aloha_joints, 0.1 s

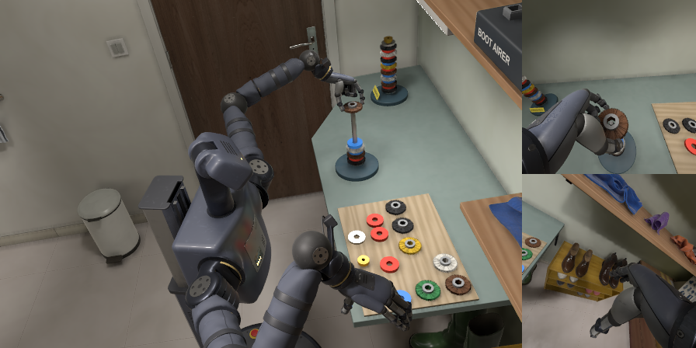R joints 112 60 -62 109 -92 106 -132, 460 -280 387, 0 0 -100, 100 0 0, 96, tips 15 -12 123, 21 106 124, 4 106 125, -13 107 122, -28 104 102. L joints 62 120 -53 85 125 -65 12, 339 648 294, 25 -42 -87, -83 -55 3, 44, tips 15 -8 124, 15 -87 125, 6 -45 62, -10 -42 56, -22 -42 51. Torso joints 606. Camera 511 -873 1256, -28 73 -62, 96 21 -18
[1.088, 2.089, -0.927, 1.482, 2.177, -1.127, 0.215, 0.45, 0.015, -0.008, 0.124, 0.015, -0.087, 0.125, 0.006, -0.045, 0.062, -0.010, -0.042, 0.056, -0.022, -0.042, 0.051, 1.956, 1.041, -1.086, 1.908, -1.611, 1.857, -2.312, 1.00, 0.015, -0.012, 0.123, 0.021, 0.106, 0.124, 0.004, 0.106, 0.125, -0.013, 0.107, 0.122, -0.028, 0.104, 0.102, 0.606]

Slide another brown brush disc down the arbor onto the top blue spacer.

[1.113, 2.093, -0.988, 1.506, 2.177, -1.087, 0.202, 0.29, 0.015, -0.021, 0.124, 0.015, -0.074, 0.125, 0.006, -0.045, 0.063, -0.011, -0.041, 0.057, -0.022, -0.042, 0.051, 1.956, 1.042, -1.086, 1.909, -1.611, 1.857, -2.312, 1.00, 0.015, -0.012, 0.123, 0.021, 0.106, 0.124, 0.004, 0.106, 0.125, -0.013, 0.107, 0.122, -0.028, 0.104, 0.102, 0.606]
